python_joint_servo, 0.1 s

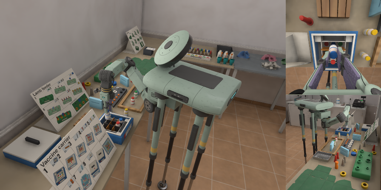R joints 18 115 -60 123 -52 98 96, 416 261 164, 0 0 -100, 32 -95 0, 21. Torso joints 600. Base. Camera -356 994 949, 48 -70 -53, -80 -60 7
arm.servo_j([0.323, 2.012, -1.050, 2.155, -0.916, 1.713, 1.668])
arm.gripper.move(0.021)
torso.move(0.600)
base.move(0.000, 0.000, 0.000)

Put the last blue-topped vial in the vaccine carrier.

arm.servo_j([0.327, 2.003, -1.064, 2.171, -0.929, 1.700, 1.669])
arm.gripper.move(0.013)
